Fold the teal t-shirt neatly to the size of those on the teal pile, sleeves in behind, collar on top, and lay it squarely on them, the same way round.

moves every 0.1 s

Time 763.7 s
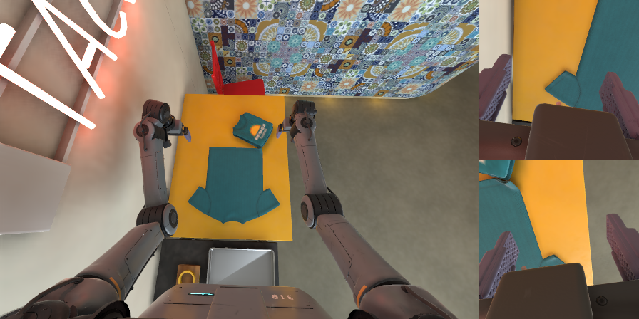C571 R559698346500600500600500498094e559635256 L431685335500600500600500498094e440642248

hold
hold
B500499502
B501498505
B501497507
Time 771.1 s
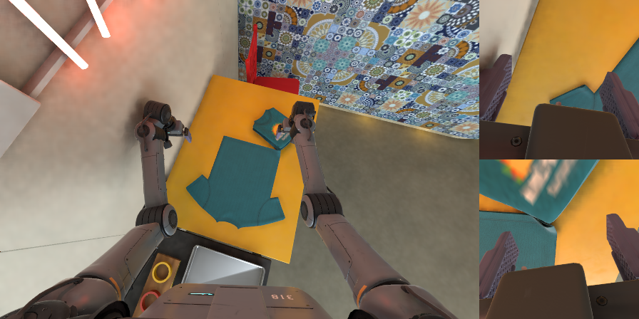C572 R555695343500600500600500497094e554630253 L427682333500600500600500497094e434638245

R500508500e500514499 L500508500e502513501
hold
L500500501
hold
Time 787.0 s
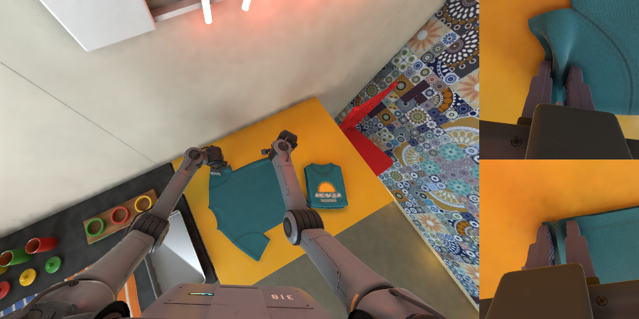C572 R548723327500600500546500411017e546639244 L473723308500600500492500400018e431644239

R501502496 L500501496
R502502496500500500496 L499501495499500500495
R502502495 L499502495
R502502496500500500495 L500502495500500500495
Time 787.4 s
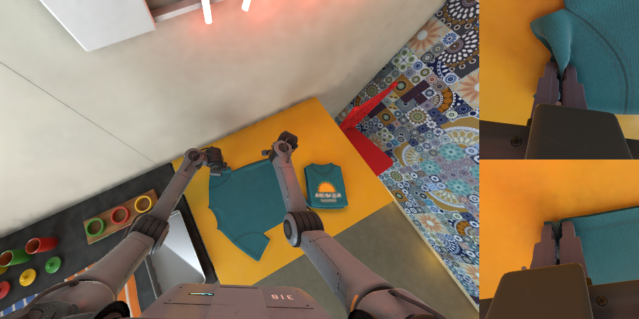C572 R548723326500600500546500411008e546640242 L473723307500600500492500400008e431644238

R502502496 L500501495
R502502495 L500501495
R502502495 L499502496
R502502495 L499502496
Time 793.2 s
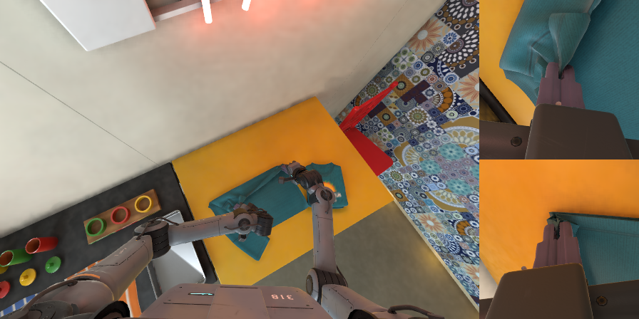C572 R556719312475584548539554425004e562650201 L496715262456584531569554452004e434646234

R501503500503500502500 L501509499502495502500
R500502500 L501509499501495502500
R500502500502500501500 L500507499501496502500
L500503500
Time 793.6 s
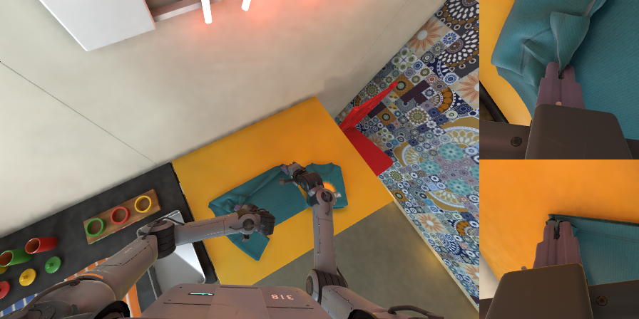C572 R556720312474582550538557427004e562650200 L496719261451582529570557458004e438646234

hold
hold
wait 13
L499498501
L498496502
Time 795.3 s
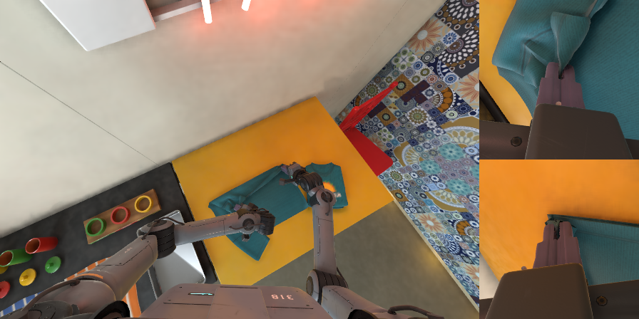C572 R556720312474582551538557427004e562650200 L496719261451582529570557458004e438646234

L496496502
L496496502
L496497502
L496498503
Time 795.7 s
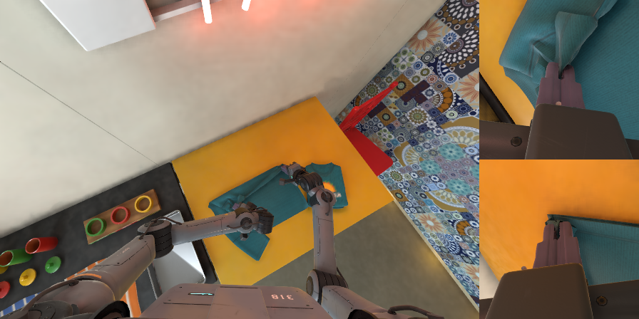C572 R556720312474582551538557427004e562650200 L494717263451582529570557458004e436646234

L496500503
L496501503
L496503503
L497504503
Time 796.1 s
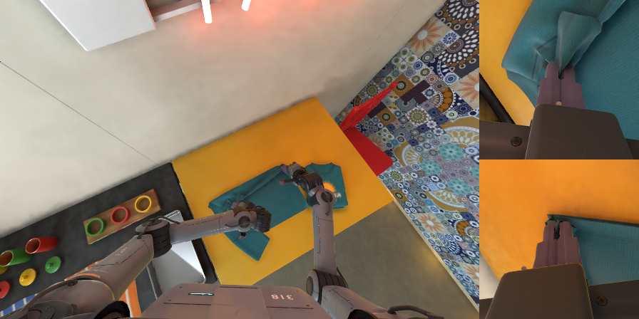C572 R556720312474582551538557427004e562650200 L492718264451582529570557458004e435646234

L497505502
L498504501
L498503500
L499501500
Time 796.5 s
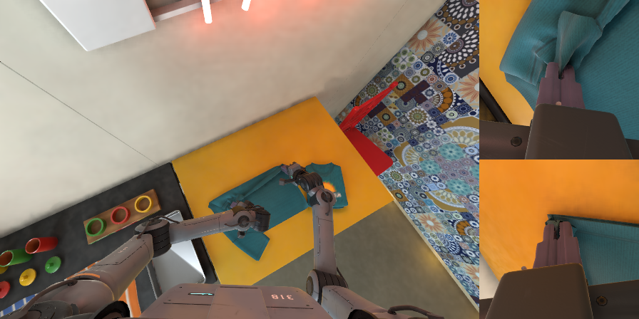C572 R556720312474582551538557427004e562650200 L492719264451582529570557458004e434646235

hold
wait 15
L502500498
L505500497
L506500496
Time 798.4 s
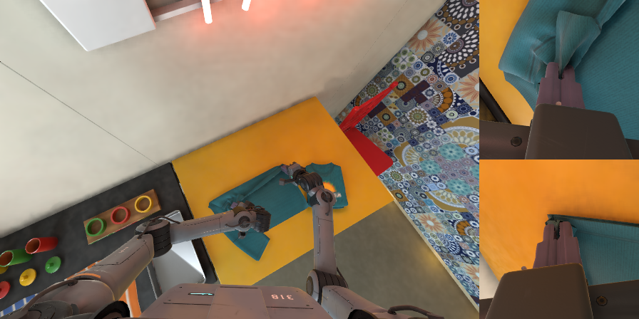C572 R556720312474582551538557427004e562650200 L492719264451582529570557458004e435646234

L506500496
L505500496
R500500500500500500511 L504499496500500500511
R500499500 L503499498
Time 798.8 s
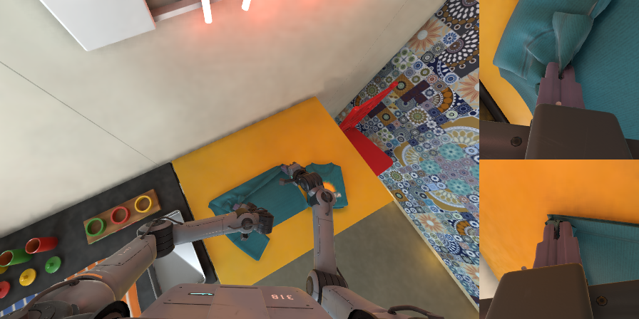C572 R556720312474582551538557427004e562650200 L495719262451582529570557458004e437646234

R500498500500500500518 L501498499500500500518
R500498500 L501497500
R500498499500500500524 L501498500500500500525
R500498499 L501498500
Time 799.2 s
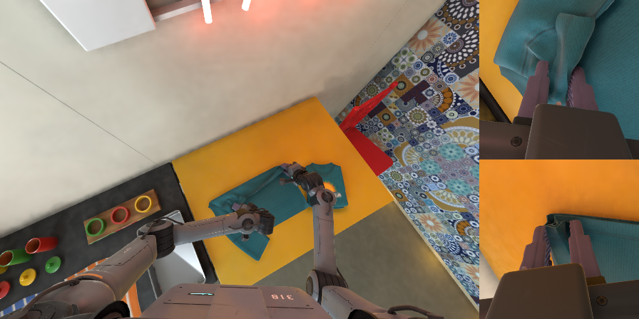C572 R556719312474582551538557427028e562650200 L495718262451582529570557458029e437646234

R500498499500500500506 L501497499500500500507
R500497499 L501498499
R501497498 L502498499
R502497495499500500500 L504496496499500499500
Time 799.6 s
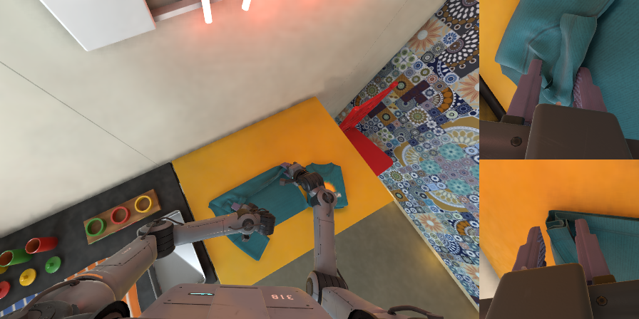C572 R556718311474582551538557427034e562650199 L496718261451582529570557458036e438646234

R503495492498500499500 L507495494499500498503
R504494491497500498500 L507495492499500497500
R504495491497500498503 L507494492498500497500
R504495491497500499500 L507494493498500498500
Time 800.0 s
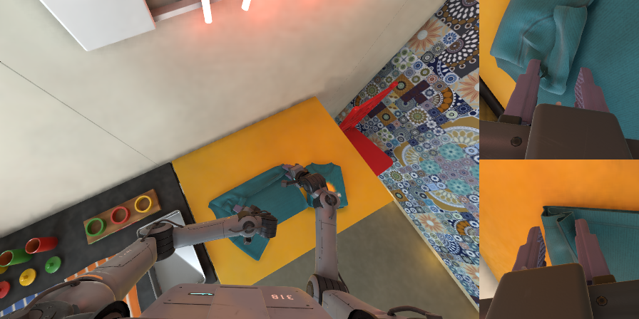C572 R557716308475584548539554425034e562650196 L499715259454584528572554457039e437647232

R504495490497500499500 L508495493498500498500
R505494491497500499500 L508494493498500497500
R504494491497500499500 L507494492499500497504
R504494491498500498500 L507495492499500497500
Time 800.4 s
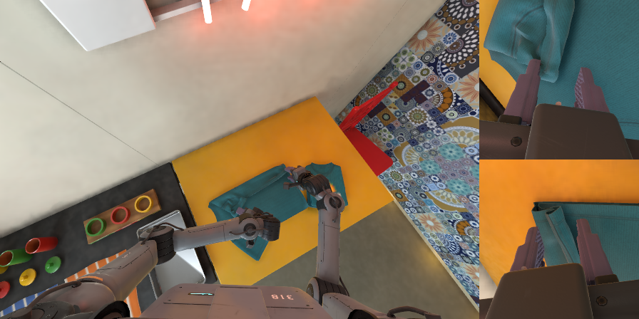C572 R560713303477587544540549423037e561649194 L502712255458587525575549456039e438647230

R504496491498500498500 L507495493498500498500
R503498495498500499500 L504497496499500499500
R501499499
R499499501
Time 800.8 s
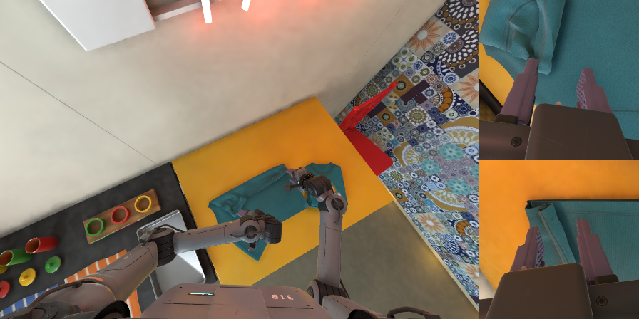C572 R561712301479588542541547422037e561649193 L504711253460588524576547455043e438647228

hold
hold
hold
R498500502498500499503 L497500503498500497500
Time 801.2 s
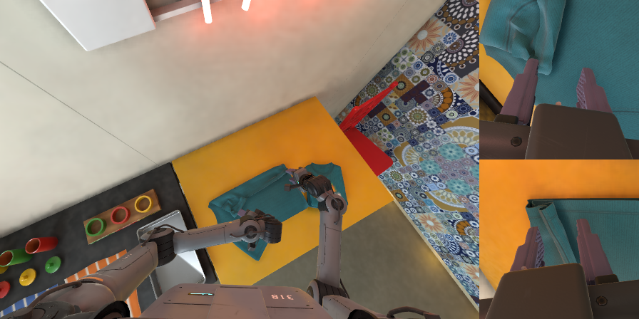C572 R560711301479588542541547422037e561649193 L504711253459588524576547455043e438647228

R496501503495500498504 L494501507497500495504
R494501504493500497500 L491501511496500494500
R493501503492500496505 L492501512495501493508
R494502503491500495500 L492502510495501491500
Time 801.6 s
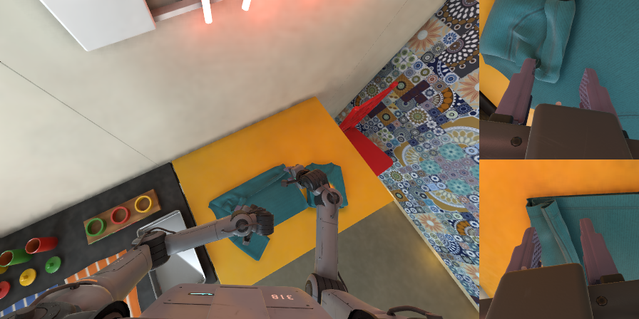C572 R558712302483593533543537418043e561650198 L501711257468593519579537452051e432648225

R494503503490500495500 L492502510495501491504
R494502504490500495500 L492502510494501491500
R495502503489500494505 L494502510494501490504
R496503501489500494500 L495502508494501489500
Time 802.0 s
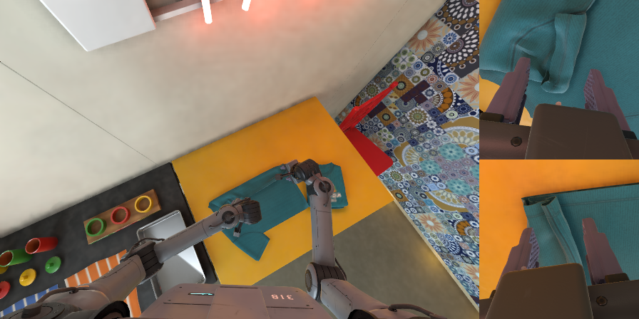C572 R556713303491598518545520413048e562650206 L498712261483598510583520448059e427649216

R497503500489500494500 L496502506493501489504
R499503499489500495500 L498503503493501490500
R500503499490500495500 L501503501495500491500
R500505500494500497500 L501505500497500495500
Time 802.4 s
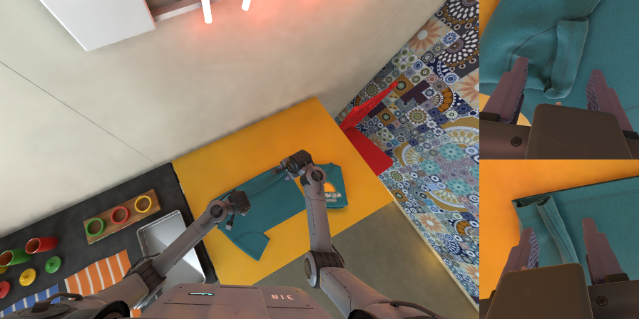C572 R555714303499600502546502411048e562649215 L497713263498600501584502446063e431650203

R500507500498500499503 L499508500499500498500
R501509499 L500510500
R500510499 L500511500
R499510500 L500511501
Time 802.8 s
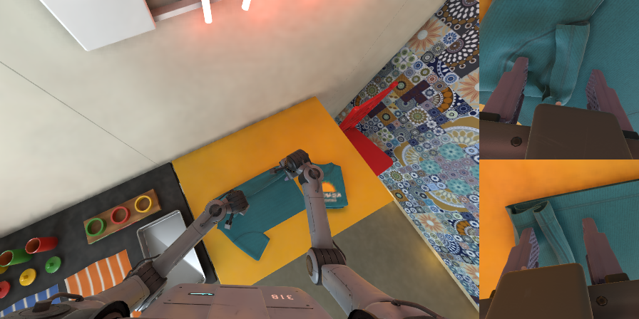C572 R555718303500600500546500411050e564649216 L497718263500600500584500446063e431650204

R500508500 L500509500
R501504499 L503506497
R502502497 L505502495
R503501495 L507501495
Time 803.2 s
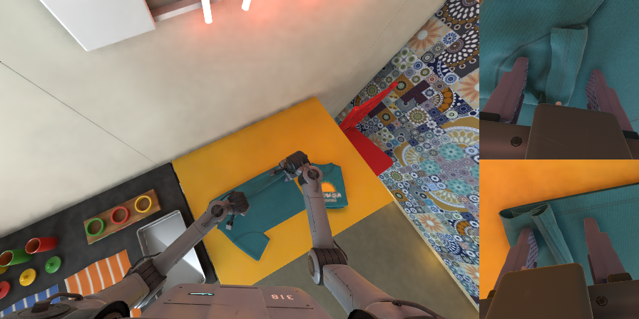C572 R555720303500600500546500411051e565649216 L498720262500600500584500446063e431650205

R503500494 L508501494
R503500493 L509500493
R503501493 L509500492
R503501493 L509501492
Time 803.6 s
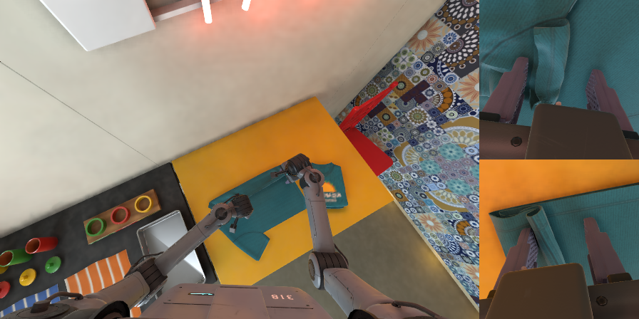C572 R557721300500600500546500411051e565649213 L502721259500600500584500446063e431650206

R504500493 L510501491
R504500493 L511500491
R504500492 L511500491
R504500492 L511500492
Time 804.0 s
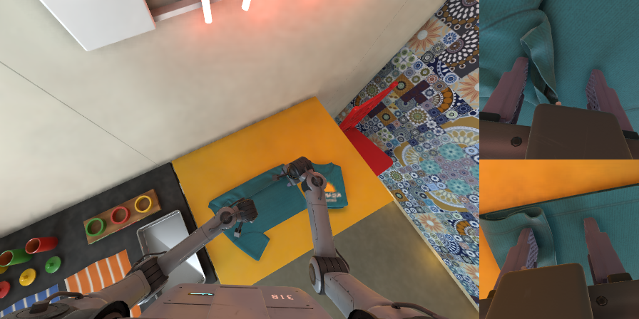C572 R559721296500600500546500411051e565650210 L506721255500600500584500446063e432650207

R504501492 L511500491
R504501492 L511500491
R504500492 L510500491
R504500493 L510500492
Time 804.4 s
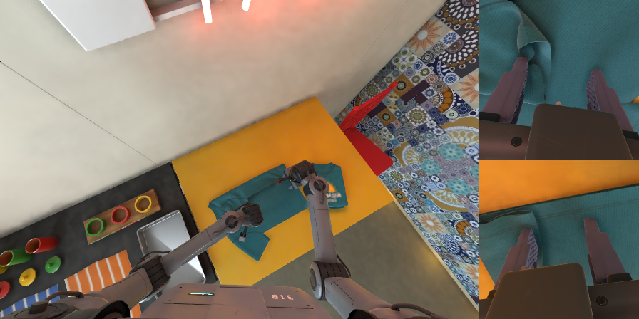C572 R560721293500600500546500411051e565650206 L511721251500600500584500446063e434650208

R504500493 L510500492
R503500493 L509500493
R503499493 L508500493
R503498494 L507498494
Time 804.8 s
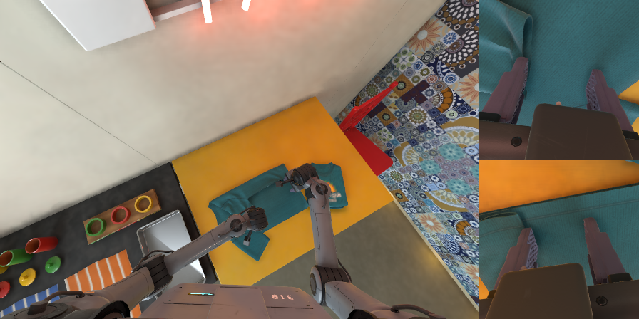C572 R562721290500600500546500411051e565650203 L515721249500600500584500446063e436650209

R503496495 L507495494
R502495496 L507494495
R502495496 L505495496
R501497498 L502497498
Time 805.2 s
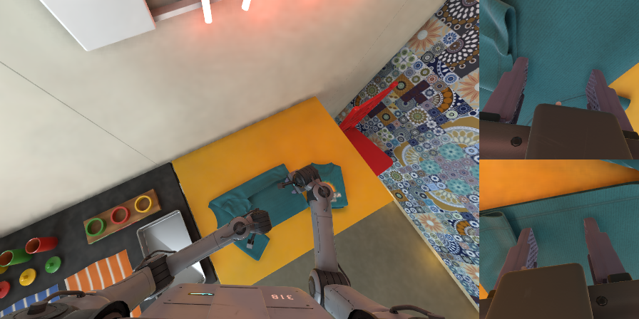C572 R563719288500600500546500411051e564650201 L518719246500600500584500446063e437650209

hold
L500500500
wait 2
R500499500 L500499500
R500494500e502494502 L500494500e500494502
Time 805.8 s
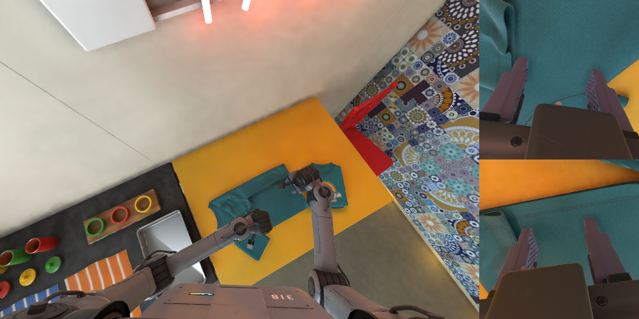C572 R563718288500600500546500411051e564650201 L518718246500600500584500446063e437650209

R500486500e502486502 L500487500e500486502
R501479501e499481501 L500480501e500480501
R500475500e496480500 L500475500e500480499
R499476499e497480500 L500475500e500480498
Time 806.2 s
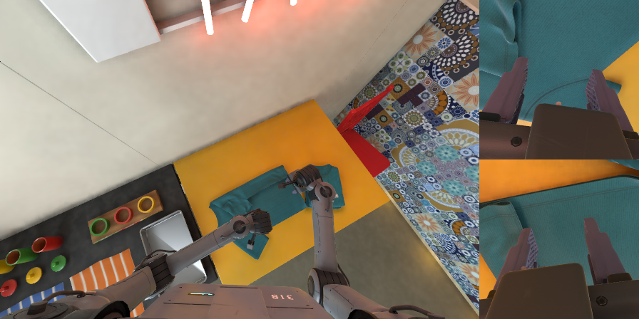C572 R564716287500600500546500411051e564647200 L519716245500600500584500446063e438647208

R500479500e499480500 L500479500e500480499
R500481500e501480500 L500482500e500480501
R500486500e504480500 L500486500e500480502
R500493500e505486501 L500493500e500486502
